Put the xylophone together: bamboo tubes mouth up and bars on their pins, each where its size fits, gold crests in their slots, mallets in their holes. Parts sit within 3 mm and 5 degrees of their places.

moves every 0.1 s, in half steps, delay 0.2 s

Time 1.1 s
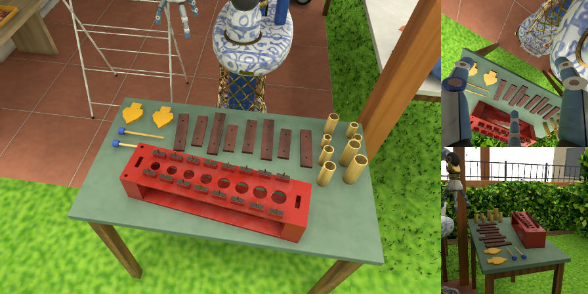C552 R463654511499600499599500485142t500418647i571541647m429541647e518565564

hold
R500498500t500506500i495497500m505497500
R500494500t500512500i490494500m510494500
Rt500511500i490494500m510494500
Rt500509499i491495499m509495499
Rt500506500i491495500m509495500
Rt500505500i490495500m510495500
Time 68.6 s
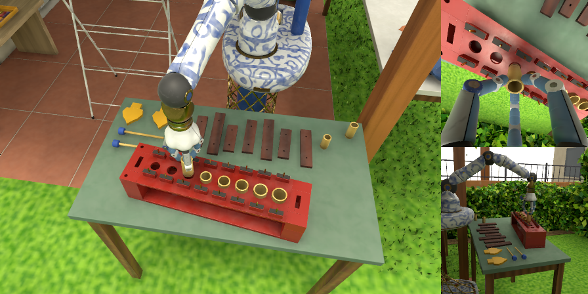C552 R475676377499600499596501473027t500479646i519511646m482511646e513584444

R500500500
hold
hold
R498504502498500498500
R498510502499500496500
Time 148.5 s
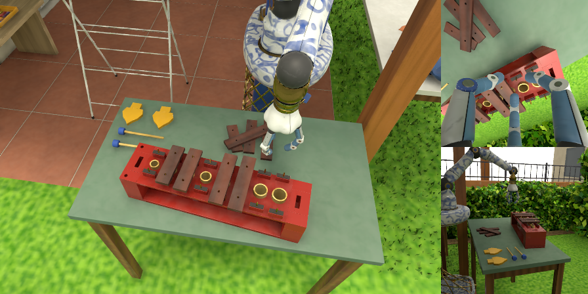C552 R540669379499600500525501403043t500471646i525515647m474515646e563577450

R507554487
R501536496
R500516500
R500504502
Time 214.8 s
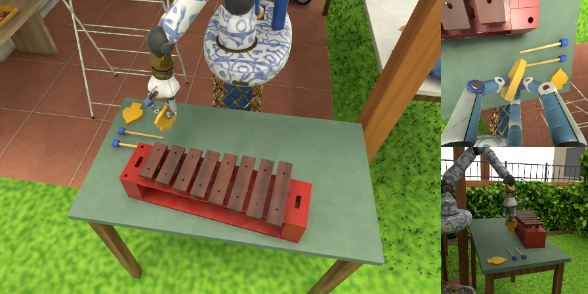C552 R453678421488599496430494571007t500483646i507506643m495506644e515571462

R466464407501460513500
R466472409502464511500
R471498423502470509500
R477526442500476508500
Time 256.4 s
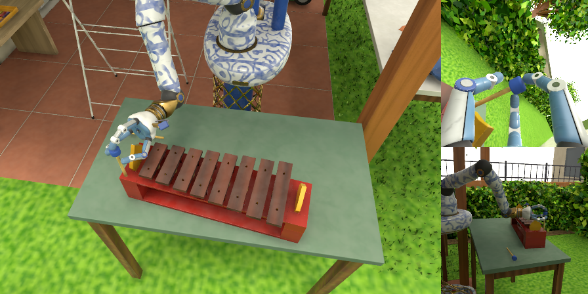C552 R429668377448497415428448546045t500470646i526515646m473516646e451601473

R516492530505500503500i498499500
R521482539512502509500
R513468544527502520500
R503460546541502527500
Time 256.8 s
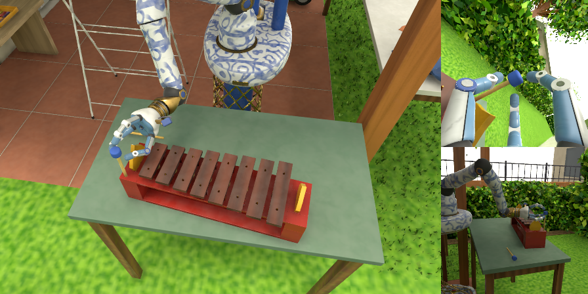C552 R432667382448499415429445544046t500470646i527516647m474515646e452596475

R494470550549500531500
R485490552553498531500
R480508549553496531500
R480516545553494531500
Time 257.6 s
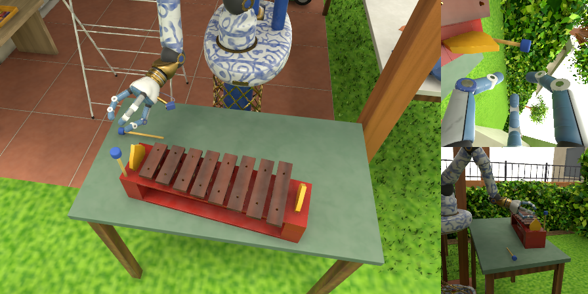C552 R428665403445533423464408486045t500470646i527516646m474515646e472570484

R481524533552480523500
R483524533551478521500
R483524533551476521500
R481524533551474519500
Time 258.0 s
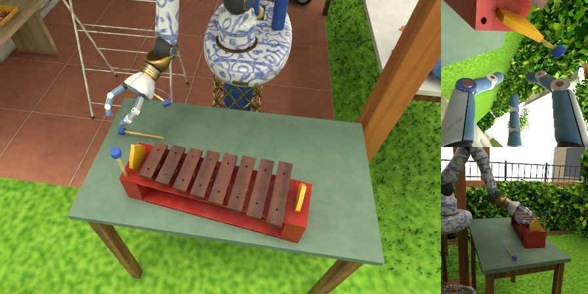C552 R423671411447552432486416447045t500470646i527516646m474515646e477566485

R481524531550472516500
R481522533550468514500
R481522533549466512500
R481524533547464510500
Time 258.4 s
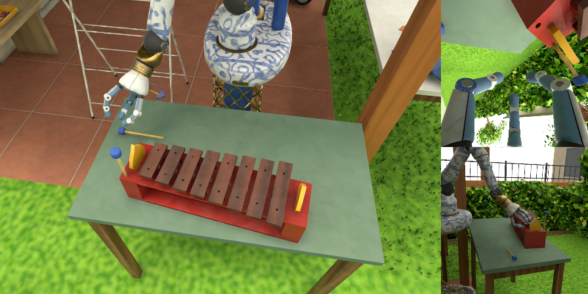C552 R420677419452568445511442419045t500470646i527516646m474515646e480566484

R481526533545462509500
R481528533543460507500
R481530531542460503500
R481532531542458503500
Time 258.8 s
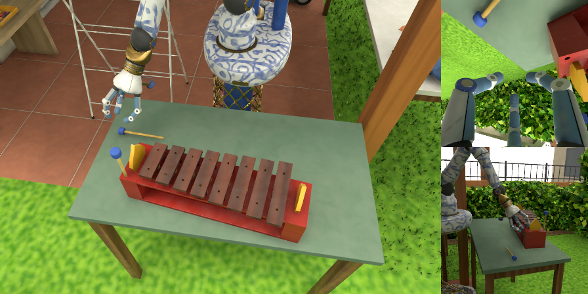C552 R416684426460582459540475412045t500470646i527516646m474515646e476567485

R482536529541454500500e447528518
R482538527538452496500e443534521
R482542527534452493500e441540518
R485548525533452490500e440548514
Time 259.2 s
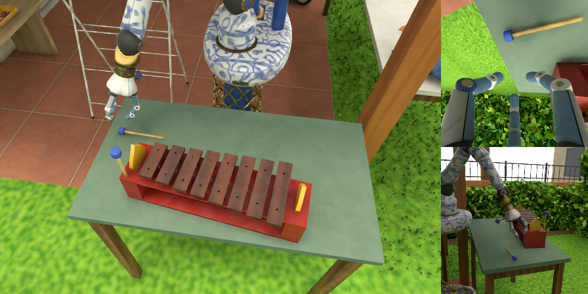C552 R412692434470592475568502427045t500470646i527516646m474515646e464573489

R485554521531450490500e441558510
R486558520529450488500
R489558514525456487500
R494554509519464488500
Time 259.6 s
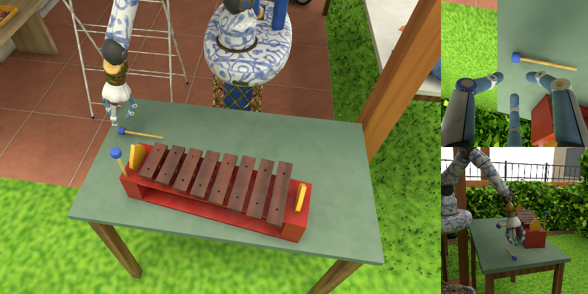C552 R409703440484598490591511459045t500470646i527516646m474515646e451586491

R497542504512476492500
R498528502505488497500
R500514500502494498500
hold
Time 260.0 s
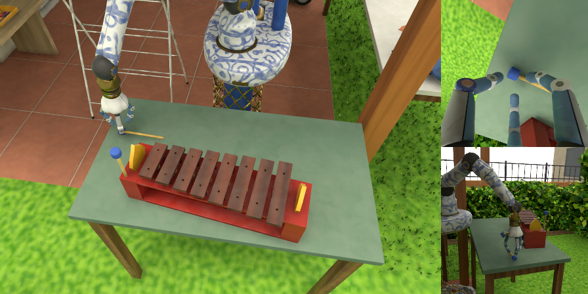C552 R408714442493600501598507483045t500470646i527516646m474515646e445596490

hold
hold
hold
R500506500t500504500i496498500m504498500
R500514500
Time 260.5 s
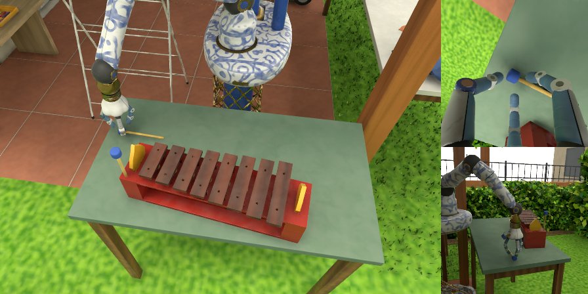C552 R407715442493600501599507484045t500470646i527516646m474515646e445596490

R500524500t500504500i496498500
R500530500t500503500i496497499m504498499
R498526500t500501500i499499500m501499500
R498516500t500502499i497498499m504498499
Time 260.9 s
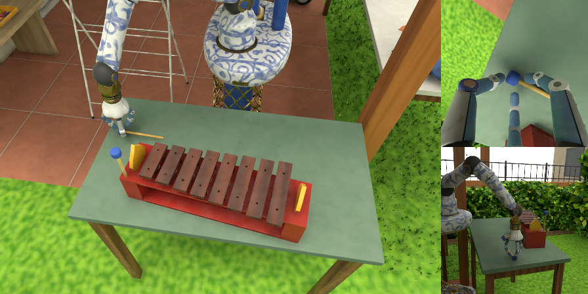C552 R407719442494600501599507484037t500474646i523514646m477513646e444600488

R500508502t500499501i501500501m499500501
Rt500499501
hold
hold
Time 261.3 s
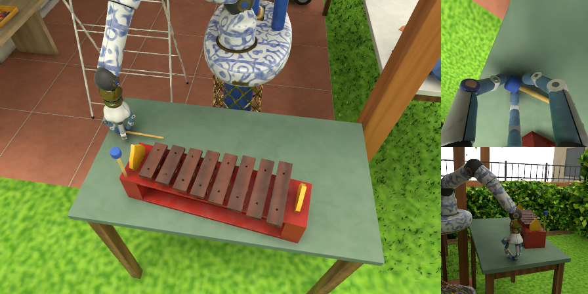C552 R407722442493600501599507484033t500475646i521512646m479512646e443601488

Rt500504500i497499500m503498500
Rt500506500i495497500m505497500
Rt500506500m505497500
Rt500506500i495497500m505497500
Rt500501500i497499500m505497500
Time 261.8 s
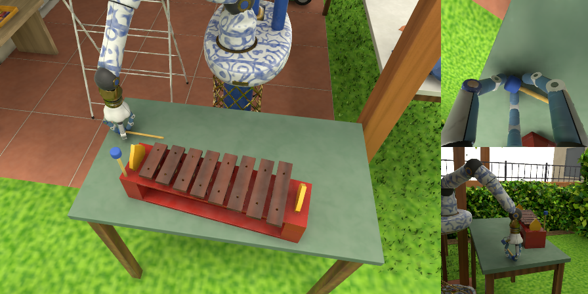C552 R407722442493600501599507484028t500478647i519511647m481511647e443601488

Rt500504498i496498498m504498498
Rt500507496i491495495m508495495
Rt500511495i488493493m512493493
Rt500509496
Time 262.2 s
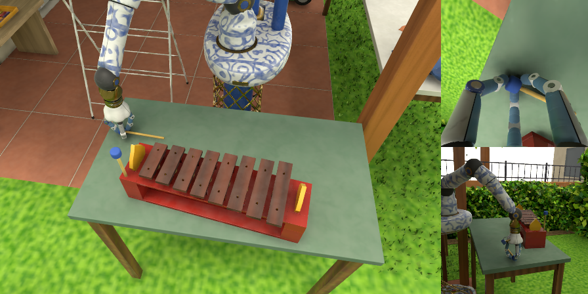C552 R407722442493600501599507484024t500480647i517510647m483510647e443601488

hold
Ri490493495
Rt500509496
hold
R500498500
R500488500
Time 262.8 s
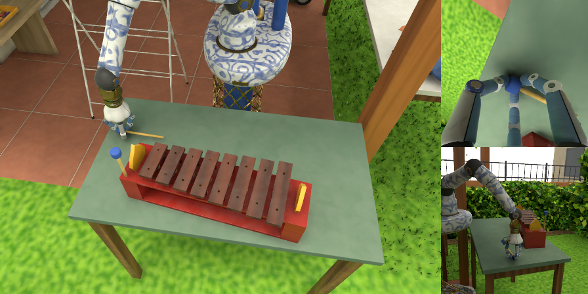C552 R407722442493600501599507484022t500481646i517510646m483509647e443601488

R502474498
R503454496508498500500
R504434493521496498500
R510418482534494503500
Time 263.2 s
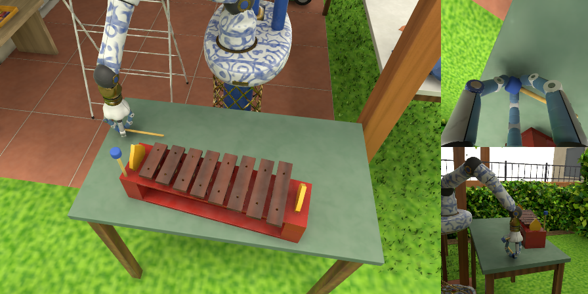C552 R407716442493600503599507485022t500481646i517510646m483509647e445598488

R518406473543494509500
R526406464549492518500
R531414459549490531500
R536422456542490541500
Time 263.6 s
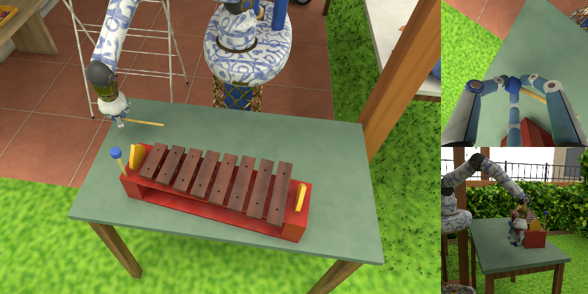C552 R411697437486594531598517493022t500481646i517510646m483509646e455593475

R538430457535488548500
R535440458527484555500e576494438
R535446458519482557500
R535450460509480557500
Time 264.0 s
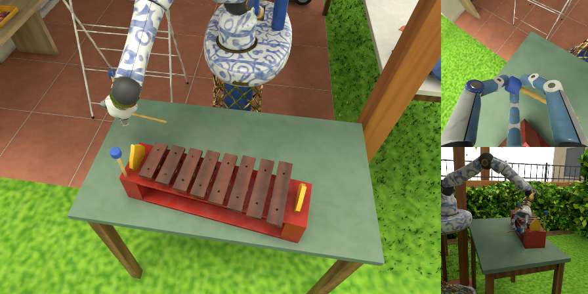C552 R418681428453572550586550510022t500481646i517510646m483509646e472590460

R536452463500478557500
R536454465495474556500
R532454464489472555500
R532456466484470550500
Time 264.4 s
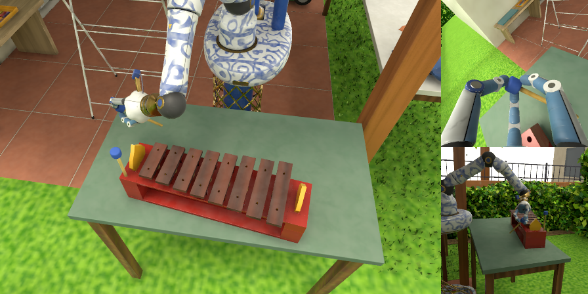C552 R424669420420544540555580522022t500481646i517510646m483509646e488587453

R532456466478468547500
R532454466473466541500e541488498
R532456464472466537500e535490501
R532466466473468531500e529498496
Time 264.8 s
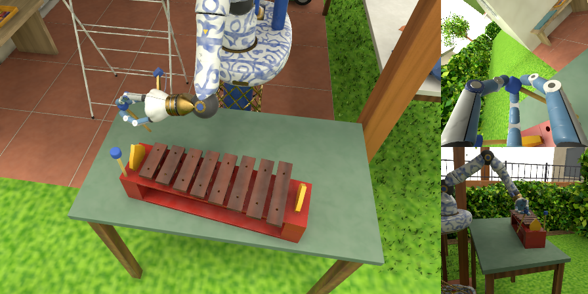C552 R431659411402517514519597516022t500481646i517510646m483509646e500584452

R529480469478472526500
R517498479485480515500
R509510488492490509500
R503508495497496504500
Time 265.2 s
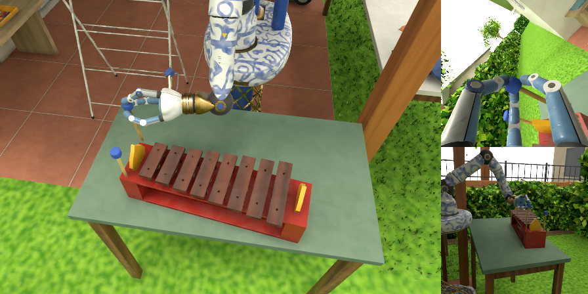C552 R437654404400499492499600500022t500481646i517510646m483509646e505584450

hold
hold
hold
hold
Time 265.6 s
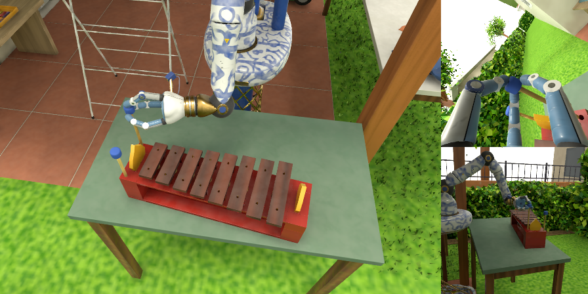C552 R437655403401498490498600499022t500481646i517510646m483509646e505585449

R500508502500500502500
R501516504501500504500
R502514502
R500512500
R500510500
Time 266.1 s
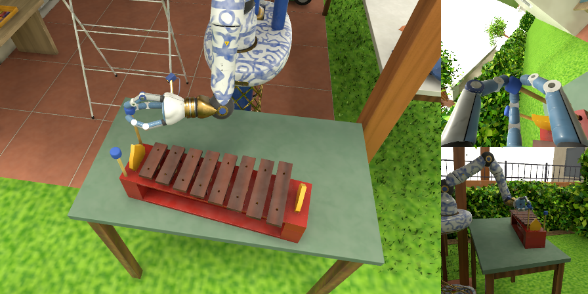C552 R437657404401496490496600500022t500481646i517510646m483509646e506588448

R500508500
Ri491492495
hold
hold
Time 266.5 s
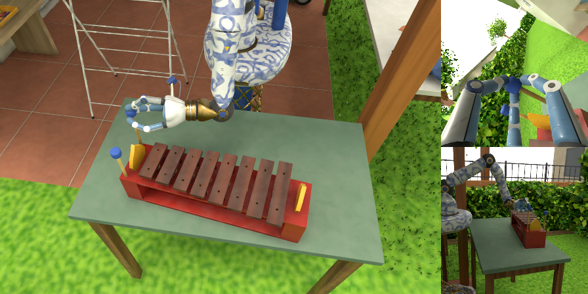C552 R437659403401496490496600500022t500481646i517510646m483509646e506589447

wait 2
R500514500
R500528500
R500534500
R500534502
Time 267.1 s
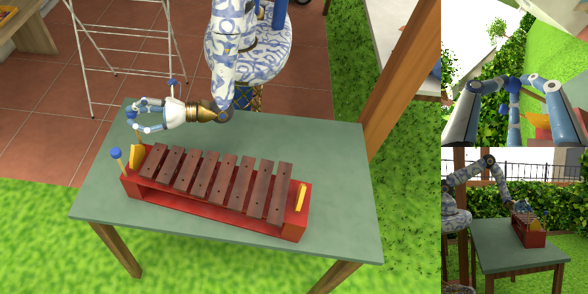C552 R437662403401496490496600500022t500481646i517509646m484509646e506592445

R500526502
R500516500
hold
hold
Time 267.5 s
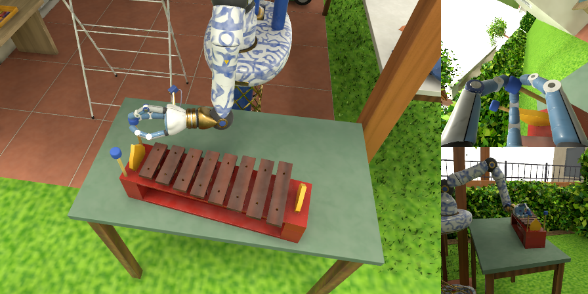C552 R437667403401496490496600500022t500480647i517509646m484509646e505596443

R500502500
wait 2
Rt501500500i502501500m498501500
hold
Ri502501500m498502500
Ri502502499m498502499
Ri502502499m498502499
Ri503501499m497501499
Ri504502500m496502500
